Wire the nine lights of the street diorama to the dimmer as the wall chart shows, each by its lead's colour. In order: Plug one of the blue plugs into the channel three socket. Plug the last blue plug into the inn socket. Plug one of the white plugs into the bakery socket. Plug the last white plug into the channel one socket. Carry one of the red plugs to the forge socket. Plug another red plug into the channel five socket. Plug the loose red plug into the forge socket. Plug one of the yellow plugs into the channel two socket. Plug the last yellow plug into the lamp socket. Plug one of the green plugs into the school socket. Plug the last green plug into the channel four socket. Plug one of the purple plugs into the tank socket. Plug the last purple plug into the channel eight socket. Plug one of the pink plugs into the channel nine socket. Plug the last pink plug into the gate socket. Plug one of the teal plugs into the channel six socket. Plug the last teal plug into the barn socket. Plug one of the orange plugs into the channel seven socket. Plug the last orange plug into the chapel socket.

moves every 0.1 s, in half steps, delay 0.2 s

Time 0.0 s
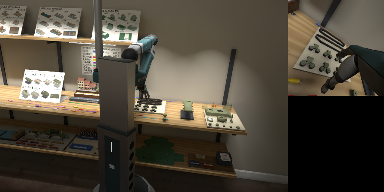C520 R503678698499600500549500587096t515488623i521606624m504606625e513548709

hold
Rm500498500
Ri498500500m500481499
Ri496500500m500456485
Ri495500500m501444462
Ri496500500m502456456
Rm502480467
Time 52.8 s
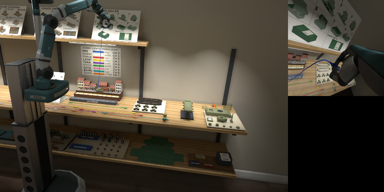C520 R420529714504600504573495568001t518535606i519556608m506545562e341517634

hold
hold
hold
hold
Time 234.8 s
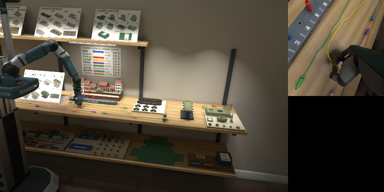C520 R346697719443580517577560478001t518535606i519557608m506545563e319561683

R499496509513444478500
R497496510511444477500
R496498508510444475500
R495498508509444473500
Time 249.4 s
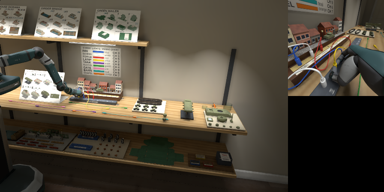C520 R344695757501576565600494505002t520534607i519557608m507545563e285580693

R499518498
R499518498
R499518498
hold
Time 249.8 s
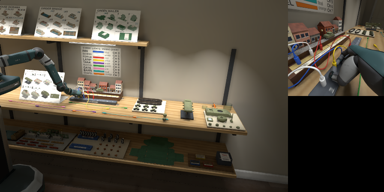C520 R344696757501576565600494505002t520534607i519556607m507545563e286581693

hold
hold
R499504503
R499496503t500515492i503487492
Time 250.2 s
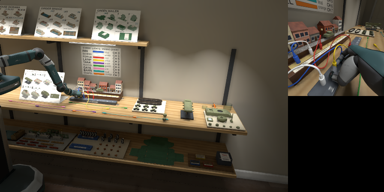C520 R344697757501576565600494505002t520534607i519556608m507545563e286582693

Rt500505498i501495498
R499496503t500499500i500501500
Rt501496500i500503499
R499498503t500494500i499505499
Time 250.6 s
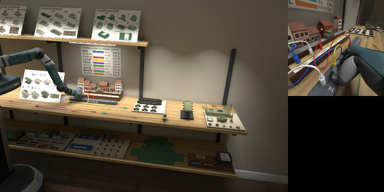C520 R344696757501577564600495505002t519534607i518557608m507545563e286581693

Rt499492499i499510499m500499505
Rt498496500i498511500m500498507
Rt498499500i498510501m500499508
R502500499500500500500t499501500i499508501m500500506
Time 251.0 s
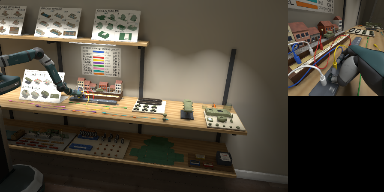C520 R343696757501576564600494506012t518527607i518565606m507544568e285581693

R502492489500502500500i499506501m500500505
R502478476i499505501
R500450478500502500500
R499424485500502500500i500498501
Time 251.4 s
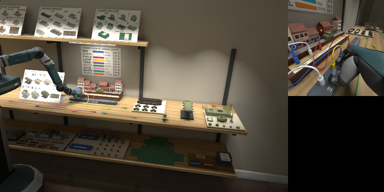C520 R344694755502576564600494504014t518528606i517571607m507543574e286578692

R496400491i501495500
R490388491
R471390475
R451404454
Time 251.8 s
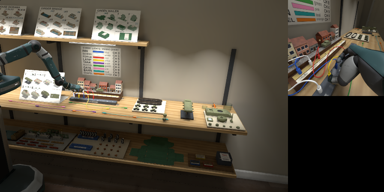C520 R343674752503576565600494503013t518528606i517567608m507543574e281561687

R438432442
R434458439501502502500
R444476448
R456486463
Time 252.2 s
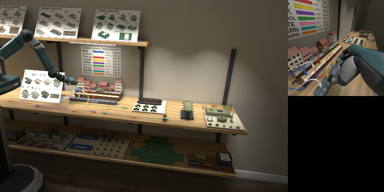C520 R331659740503576565600494502012t518528606i518566608m507543574e272543678

R475494479
hold
hold
hold
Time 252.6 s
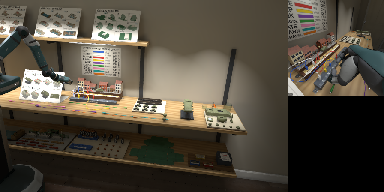C520 R326657735503576565600494502012t518528606i518566608m507543574e269539676

R498500501 B501500500
B507500500
B519500500
B534500500
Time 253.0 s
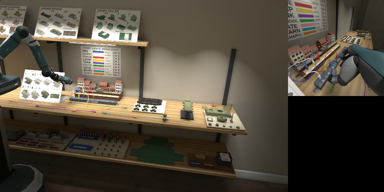C520 R326656735503576565600494502012t518528606i518566608m507543574e270539676

B546500501
B554500501
B560500501
B562500501
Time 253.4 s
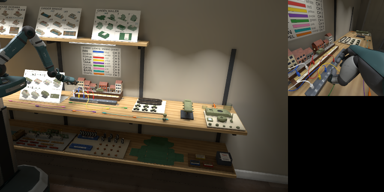C520 R344657732503576565600494502012t518528606i518566608m507543574e288539673

B561500501
B556500501
B547500501
B536500500
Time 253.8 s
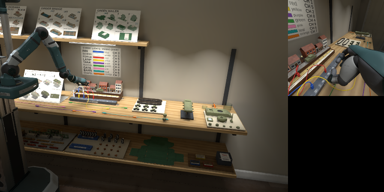C520 R370657729503576565600495503012t518528606i518566608m507543574e313539669

B523500500
hold
hold
hold
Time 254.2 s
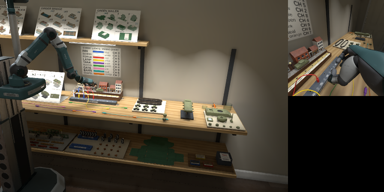C520 R380657728502576565600495503012t518528606i518566608m507543574e324539668

hold
hold
hold
hold
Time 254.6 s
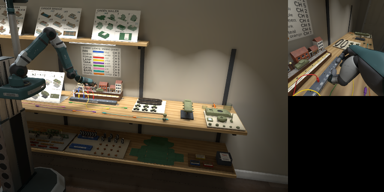C520 R380657728503576565600494503012t518528606i518566608m507543574e324539668

R511508496492496495500
R529518491481490490500
R542526487472484487500
R549530484466480483500
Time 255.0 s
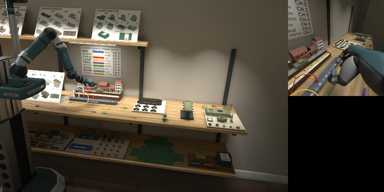C520 R382659727503580560599491507012t518528606i518566608m507543574e325540668

R557536477461476480500
R566544471456472480500
R571546467453470481500
R570546465453466481500
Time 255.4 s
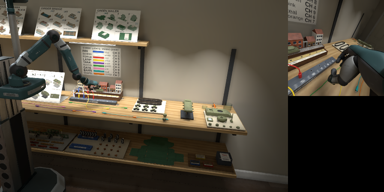C520 R394667721507593536595483527012t518528606i518566608m507543574e332546668

R569548462453466481500
R568550458453464483500
R568554458456464484500
R565556457457464486500
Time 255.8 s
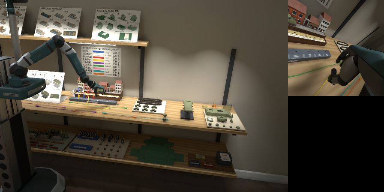C520 R409678713514599504582486556012t518528606i518566608m507543574e340555667

R552560462464470490500
R539560468474476493500
R521556482485486495500
R508546493
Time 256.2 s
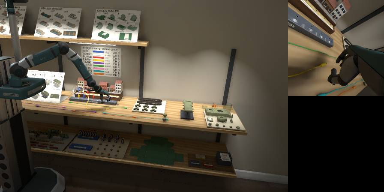C520 R421692704523595481565499576012t518528606i518566608m507543574e348567666

R501526497
hold
hold
hold
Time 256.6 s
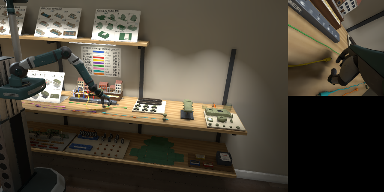C520 R422697703524595480564499576012t518528606i518566608m507543574e350573666

R500502504496492495500
R499504509493484488500
R499506513490478480500
R497508516487472475500
R496510518485468471500
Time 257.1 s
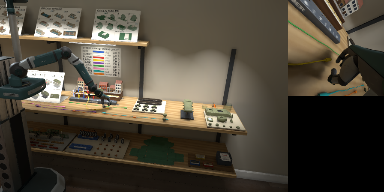C520 R422697704532593479558498581012t518528606i518566608m507543574e350574668

R497514520484468468500
R498520518485472471500
R499528513487478477500t500503500i500496500
R499530509493488488500
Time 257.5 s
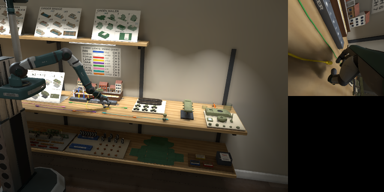C520 R422699708555581479538498592012t518528606i518566608m507543574e349579671

R499528503i500495500
R498516501t500503500i501495500
R500506500i501495500
Rt500503500i500495500
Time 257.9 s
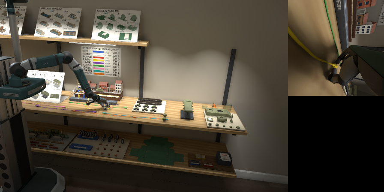C520 R423705710563575480531499595007t517530606i518562608m507543574e350584672

Rt500503500i500495500
Rt500499500i500499500
Rt501500499i501498499m500500499
Rt501502498i501496498m500500497
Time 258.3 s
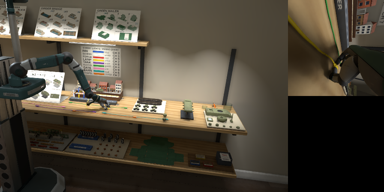C520 R423705710563575480531499595003t517533607i518559608m507543574e350584672

R497506497497498497500t501505497i501494497
R497506497490486478500t501505498m500500497
R497506497482476464500m500500497
R497504499485482471500t500504499m500500497
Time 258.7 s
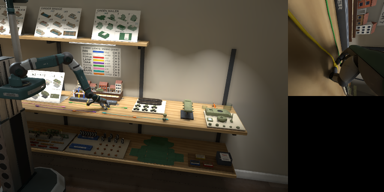C520 R423705710569570481527500596001t518534605i518558607m507543571e350585672

Rm500500497
R499504498m500500497
hold
Rt500506498i501493497m500500497
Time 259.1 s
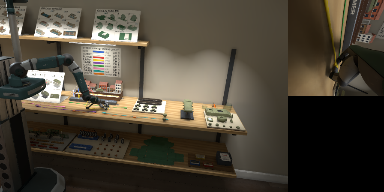C520 R423704710578560483519503598001t518534605i518558607m507544568e350587673

Rt501511495i503488494m500501498
R499502498500500500500t502516491i504484490m500501498
R499492496i502484490m500501498
R494486496499500503500t502517491i498484490
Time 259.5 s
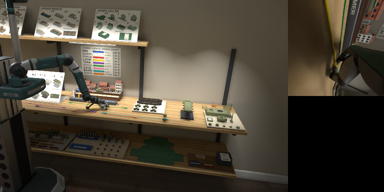C520 R424703711579559483519502598001t518535606i523557607m507544565e350587673

R498452505503502503500t503518490i503482489
R493434515509504507500t502514492i503485491
R484426538523510517500t501510494i501489493m500501498
R475426558536518527500t501508495i502491494m500501499
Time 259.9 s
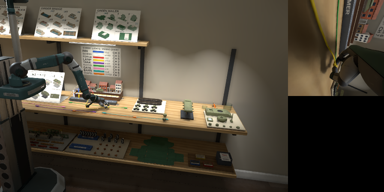C520 R422697711577561484520501598001t517534607i519557608m507545563e348579673

R466432570542520533500
R461436574545522535500t500509495i502490494
R458440575546522536500t500511494i502489493
R457444574546524536500t501513493i503487492
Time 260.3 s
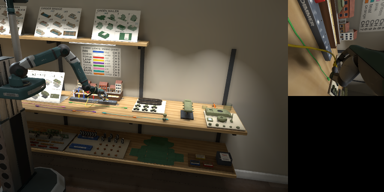C520 R416683724562578493534481592002t518534606i518557608m507546562e341566675

R454452572544524537500t501515491i503485490
R452458573542524540500t501516491i503484489
R449464570541524540500t501518489i504482487
R447470569541524540500
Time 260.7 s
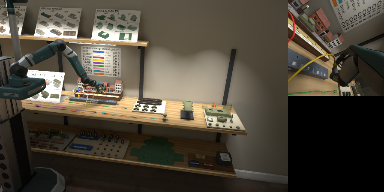C520 R406672740539591513556466575002t517534606i519557608m507546562e334559678

R444476568541524540500
R442482567539524541500
R438490563538524544500
R436496564538524544500
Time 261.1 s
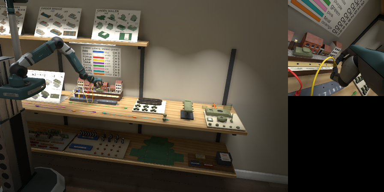C520 R392666757512592538580468550002t516534606i519557608m507546562e329556682

R434504563536522544500
R432516564534522545500
R443546560526516535500
R459576549517508523500
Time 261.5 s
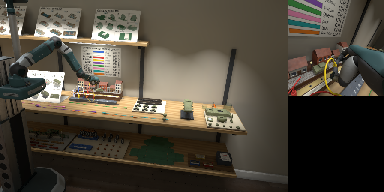C520 R380666770494581558594484531002t516535606i519557609m507546562e324559688

R478586534509504512500t504519489i503482488
R490578519504500505500
R496560508
R500544500
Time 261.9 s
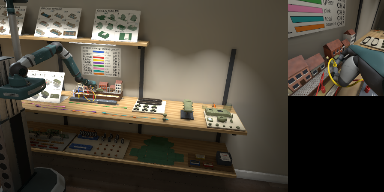C520 R372680780486573567597496524001t516535606i519557609m507546562e324574696

R501524497t503515492i502484490
Rt503511495i502488493m500500499
Rt502509496i501490494
Rm500499500
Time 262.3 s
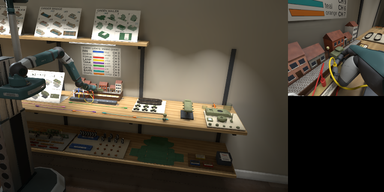C520 R372688780486573567597496524001t516535606i520557609m507546562e325579697

hold
hold
R502500499
hold
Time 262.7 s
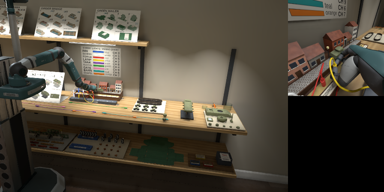C520 R372688780486573567597496524001t516534607i519556609m507545562e325579697

hold
hold
R500500500498500501500
R503502501497500503500
R503502501
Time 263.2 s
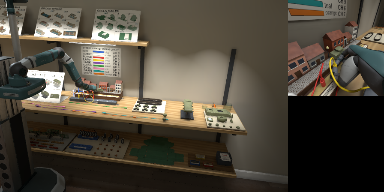C520 R372688780486573567597496524001t517534607i519556609m507545562e325579697

hold
R500500500
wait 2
R500502500
R500506500
R500510500
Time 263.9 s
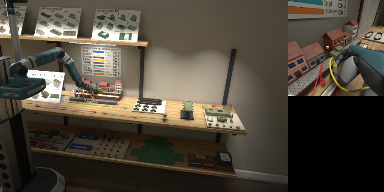C520 R372689780485574566597497524001t517534607i519556609m507545562e325579697

R500508500
R499506498
Rt502512494i502489493m500500501
Rt502514493i502487492
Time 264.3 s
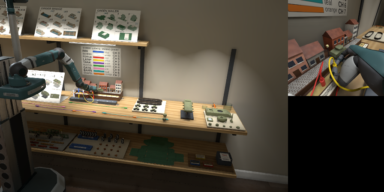C520 R372690781486573566597497524001t517534607i519556609m507545562e325581697

Rt502516491i503485490
Rt503519489i504483488
Rt503520488i502482487
hold
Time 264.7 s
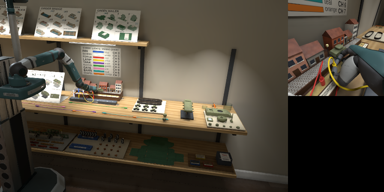C520 R372691780485573566597497524001t517534607i521556609m507545563e325581697

R499504498
R499508498
R499510498
R499512496
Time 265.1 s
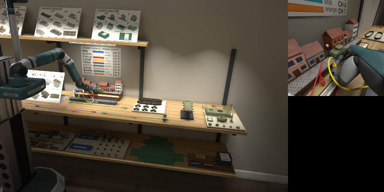C520 R372691781486573566597497524001t517534607i518556609m507545563e326581697

R499514496
R499516498
R497516499
R497518499
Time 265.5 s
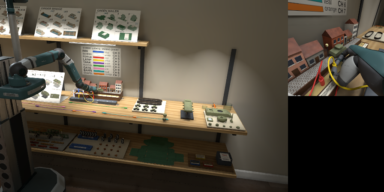C520 R372692780486573567597497524001t519534607i518556609m507545563e326582697

R499518498
R499518498
hold
hold
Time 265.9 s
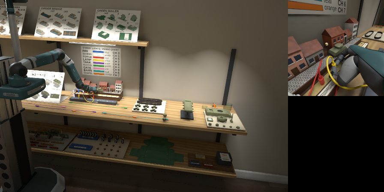C520 R372692780486573567597497524001t520534607i519556608m507545563e326583698

R498514501
hold
R498512501
R498506501
R500500500i504483488
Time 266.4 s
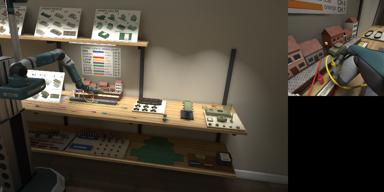C520 R372693780486573567597497524001t519534607i519556608m507545563e326583698

R500498500t500515492i503488492m500500502
Rt499504498i500500497m500499506
Rt498496499i499508499m500497509
Rt498494500i499510499m500499506
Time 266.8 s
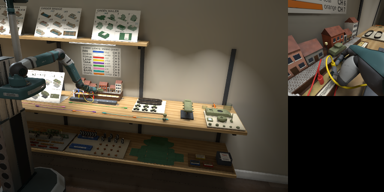C520 R372693780486574566597497524001t519535607i518556608m507544565e326582697

Rt499492502i499509501
Rt500496501i500504501m499501504
Rt500499499
Ri500499500
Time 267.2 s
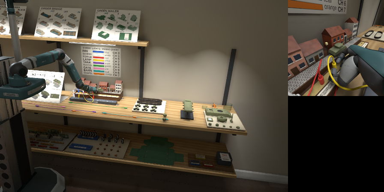C520 R372692780486574566597497524011t517528608i518566608m506543572e326582698

R501496497501502502500
R500492496
R500492496
hold
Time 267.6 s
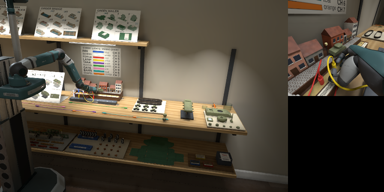C520 R372691780486573567597498523010t517529606i518565608m506543574e326581697

hold
hold
R498500501497498499500
R499500503495496498500
R498500505492494496500
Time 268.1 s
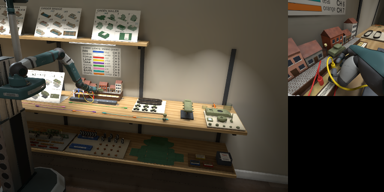C520 R372691779485574565597498524010t517529606i518565608m506543574e326581697

R496500506490494497500
R498500505493494498500
R500500504495496498500
hold
